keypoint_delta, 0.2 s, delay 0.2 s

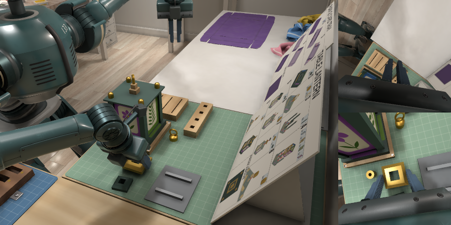R -103 537 556, 18 90 40, 91 0 -42, 57. L 9 362 951, 0 100 0, 100 0 2, 11. Base. Camera 563, -2 57 82, 100 3 0

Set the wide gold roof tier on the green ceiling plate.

R501400504505500497495500501 L500500500
